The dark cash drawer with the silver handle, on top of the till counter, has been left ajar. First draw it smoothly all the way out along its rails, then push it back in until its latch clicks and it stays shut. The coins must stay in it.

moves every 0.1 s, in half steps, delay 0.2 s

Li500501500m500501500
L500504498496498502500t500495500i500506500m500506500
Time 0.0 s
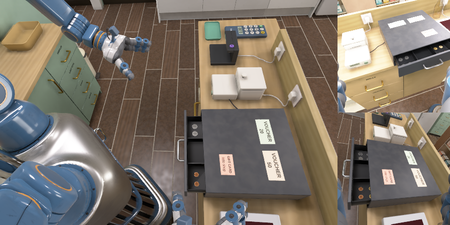C557 R512619267538539584591471472115t500428616i515570617m485570617e474523229 L466617382586542471466503406115t500572616i515429617m485429617e383527387

L503512494490494505500t500488500i500512500m500512500
L505524486483488509500t500488500i500512500m500512500
L508536479477484512500t500489499i500511499m500511499
L509544471473482514500t500490499i500511499m500511499
L509548465473482514500t500489500i500511500m500511500
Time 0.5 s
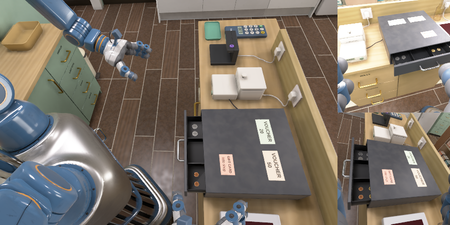C557 R512619267538539584591471472115t500428616i515570617m485570617e474523229 L467621380585544472472493404098t500561616i515441618m485441618e385528388

L509548461473482514500t500488500i500512500m500512500
L509548461473480514500t500488500i500512500m500512500
L508548459473480514500t500488500i500512500m500512500
L510548459473482514500t500488500i500512500m500512500
L510546459473482514500t500488500i500512500m500512500
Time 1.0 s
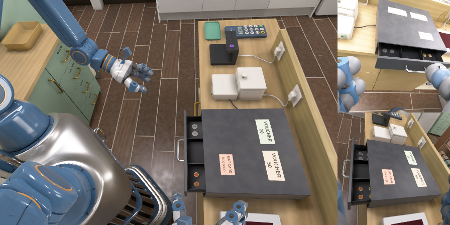C557 R512619267538539584591471472115t500428616i515570617m485570617e474523229 L469635370584548475493464407068t500546616i515456617m485456617e394536394

L510546457473480514500t500488500i500512500m500512500
L510546455473480514500t500487500i500512500m500512500
L510546457473482514500t500496499i500503499m500503499
L512544457471482512500t500489496i500509497m500509497e548548504
L512544457471482512500t500496500i500505500m500505500e548550500
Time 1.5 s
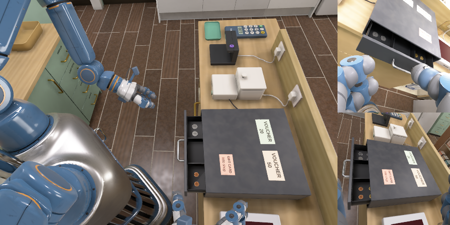C557 R512619267538539584591471472115t500428616i515570617m485570617e474523229 L472648358582553477515442420036t500530616i515471618m485471618e407548398

L512544457473482514500i500504501m500504501e542552502
L514544457473482514500t500499501i500502501m500502501
L516544457473480514500t500493497i500506498m500506498
L516544457473480514500t500499500i500501500m500501500
L518544457473482514500t500494498i500505498m500505498
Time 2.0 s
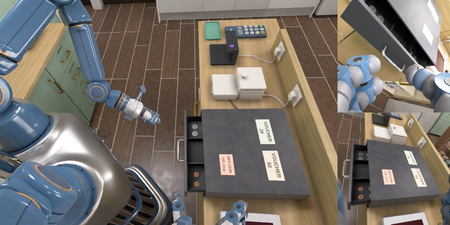C557 R512619267538539584591471472115t500428616i515570617m485570617e474523229 L476661346579556476536426443026t500524616i515477617m485477617e419563399

L520542460473482514500t500502502i500499501m500499501
L523542462473482514500t500502501
L525542464473482514500e523554490
L527540468473482514500e519550490
L526534476473482514500e513542493
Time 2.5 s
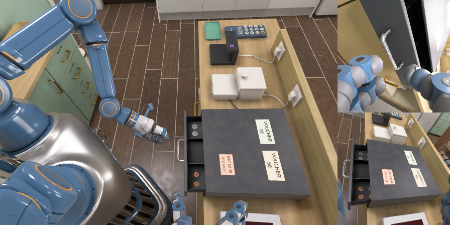C557 R512619267538539584591471472115t500428616i515570617m485570617e474523229 L482673335576560475554421472021t500522615i515479617m485479617e427580397

L521524484477486510500
L515514491485490507500
L508506495492494503500
hold
L500500500
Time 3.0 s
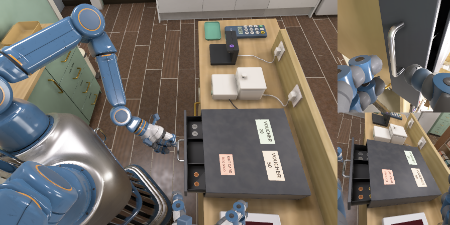C557 R512619267538539584591471472115t500428616i515570617m485570617e474523229 L488680330573562472564423496023t500523616i515478617m485478617e430590396

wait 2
L504506500
L510514499
L516520495
L521520492i500501500m500501500
L521518492t500496500i500505500m500505500
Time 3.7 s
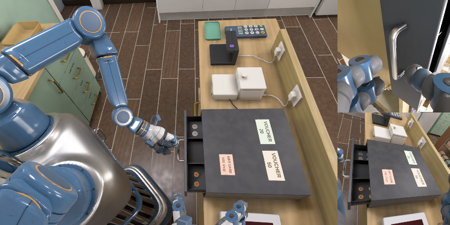C557 R512619267538539584591471472115t500428616i515570617m485570617e474523229 L489682330573562472564423497023t500523616i515478617m485478617e430593395

L515516493
L508512495t500495500i500505500m500505500
L506508497t500495500i500506500m500506500
L504504496t500495500i500506500m500506500
L504502498t500501500i500507503m500507503
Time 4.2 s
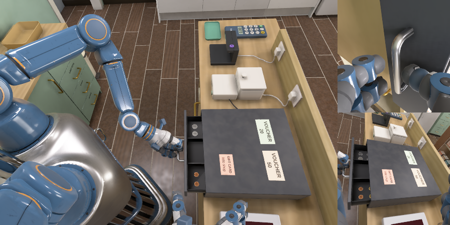C557 R512619267538539584591471472115t500428616i515570617m485570617e474523229 L494687328573562472564423497016t500520616i515482618m485482618e433597393

Li500507502m500507502
L502500500i500508500m500508500
Lt500498499i500506498m500506498
L502498500t500494497i500505496m500505496
L496498500t500488494i500508494m500509494
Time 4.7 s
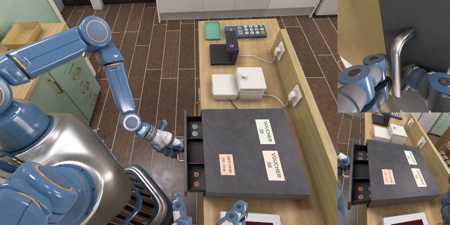C557 R512619267538539584591471472115t500428616i515570617m485570617e474523229 L495687327573562472564423497009t500520616i515488621m485488621e433598392

L486498501t500484490i500512491m500514490
L470498501t500486491
L453498504t500488492i500510493m500515490
L439498505t500489493i500509494e476500520
L433498504
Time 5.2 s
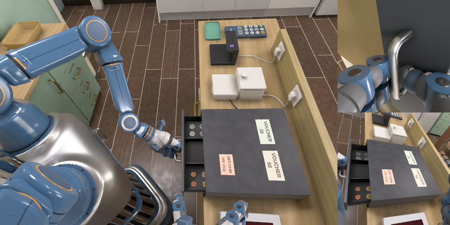C557 R512619267538539584592471472115t500428616i515570617m485570617e474523229 L492687327573562472564423497000t500515614i515494617m485491619e432598393

L431498504
L429498504
L435498504
L444498503
L456498502
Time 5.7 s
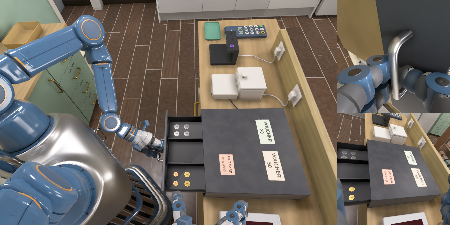C557 R512619267538539584592471472115t500428616i515570617m485570617e474523229 L474687328573562472564423496000t500515614i515494617m485491619e424601399

L470498503
L480498502
L484498503
L486498503e498496502
L484498501e498498502
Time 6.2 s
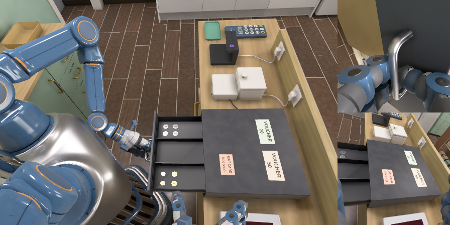C557 R512619267538539584591471472115t500428616i515570617m485570617e474523229 L463687329573562472564423496000t500514614i515494617m485491619e418603402

L482498502
hold
Lt500487491m500513491
hold
hold
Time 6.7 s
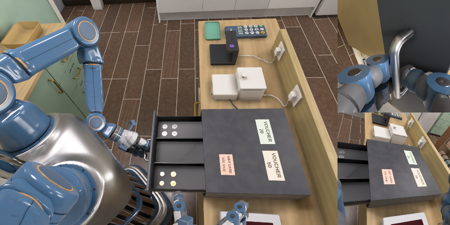C557 R513620267538539584592471472115t500428616i515570617m485570617e474523229 L462687329574562472563423496001t500516615i516494617m485491619e418603402

L492498501
L504498500
L526498500
L552498499
L574498498t500490494i499510494m500515491
L587498498e549480470
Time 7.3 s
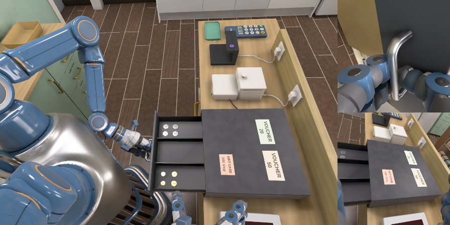C557 R512619267538539584591470472115t500428616i515570617m485570617e474523229 L466687329573562472564423496000t500514613i516494617m485490619e419602402

L589498498e549480468
L589498496
L587498496
L587498498
L579498497
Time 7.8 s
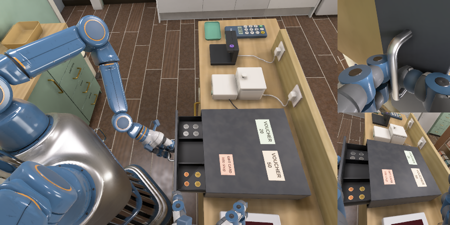C557 R512619267538539584591471472115t500428616i515570617m485570617e474523229 L489687327573562472564423496000t500514613i516495617m485490619e430599394

L568498498
L552498499
L536498499
L524498500
L512498499
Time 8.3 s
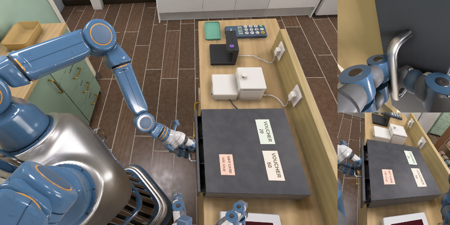C557 R512619267538539584591471472115t500428616i515570617m485570617e474523229 L508687327573562472564423496000t500514614i516494617m485490619e438598387

L504498500
L510498499
L512498499
Li499510493m499516490
hold
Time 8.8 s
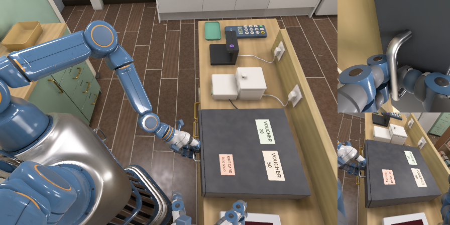C557 R512619267538539584591470472115t500428616i515570617m485570617e474523229 L511687326573562472564423496000t500513613i516494617m485490619e440598385

hold
L504498500t500494497i500508495m499512493
L498498500t500498499i500503499m500504498e509486493
L494498501t500501500i500499498m500499498e504484498
L490498501t500502500i500496499m500497498
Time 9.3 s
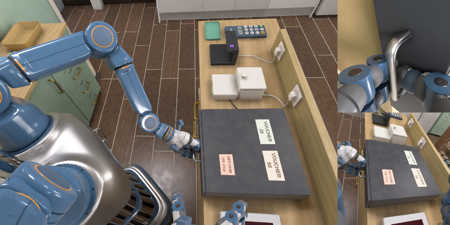C557 R512619267538539584591471472115t500428616i515570617m485570617e474523229 L511687326574561472563422497000t500513613i516494617m485490620e439599386

L488498501i500497497m500495499
R498498500 L488498501t500502499i500496499m500497498
L486496501t500506500i499491499m500491499
L484494503t500503500i499493499m500496499
L481488506t500509500i499489500m500492500
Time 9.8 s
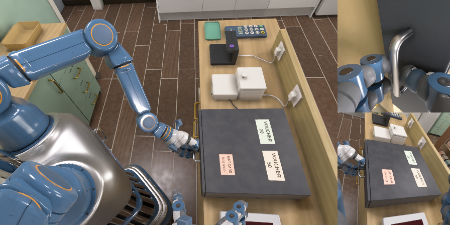C557 R512619267538539584591471472115t500428616i515570617m485570617e474523229 L509687327573562472564423497008t500518614i516489616m485486618e440597386

L477480508t500513501i500486501m500488500
L465470513t500517501i500482502m500484500
L452460518t500513501i500485501m500486500
L446454519t500507501i500489501
L446452519e468450527
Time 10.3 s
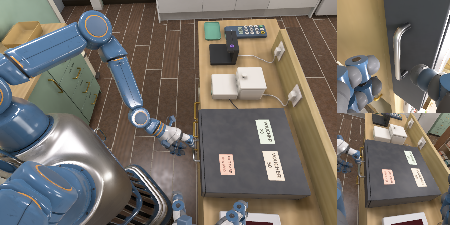C557 R512619267538539584592471472115t500428616i515570617m485570617e474523229 L502681329573562472564423497037t500532615i515473617m485472617e436593390

L454460516
L465470513
L477482508
L490490505
L496494502
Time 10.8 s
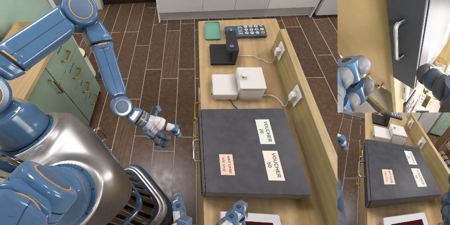C557 R512619267538539584591471472115t500428616i515570617m485570617e474523228 L489671334573562472564423497049t500537616i515465617m485465617e428582397

hold
L500500498
hold
hold
hold
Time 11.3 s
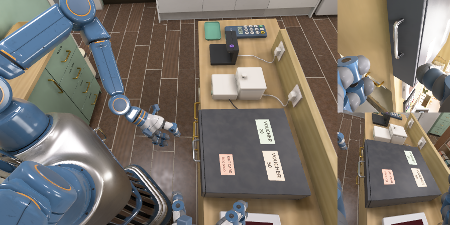C557 R512619267538539584591471472115t500428616i515570617m485570617e474523228 L489670334573562472564423497050t500537616i515465617m485465617e426580398

hold
hold
hold
hold
hold
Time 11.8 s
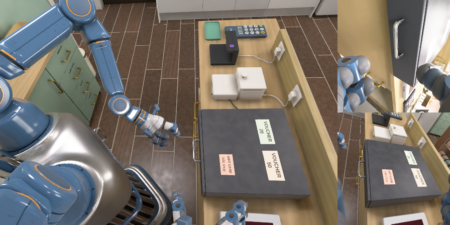C557 R512619267538539584591471472115t500428616i515570617m485570617e474523228 L489670334573562472564423497050t500537616i515465617m485465617e426580398

done
